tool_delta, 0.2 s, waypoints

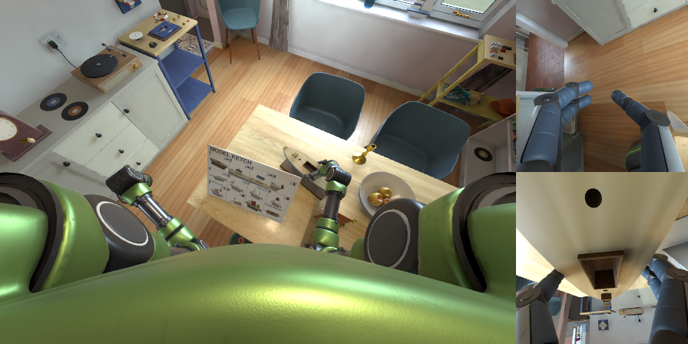R 301 861 395, -37 87 33, -69 -1 -72, 103, tips 0 -59 145, 12 60 147, -12 62 147. L -553 726 225, -69 72 -9, 52 58 63, 27, tips 0 22 146, 12 -21 147, -12 -21 147. Base. Head 0 66. Camera 1731, 0 91 41, 100 0 0

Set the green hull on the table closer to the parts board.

R500500500500500500505t500497500i500503500m500503500 L500500500500500500501t500500500i500499500m500499500 B500500500 E499500
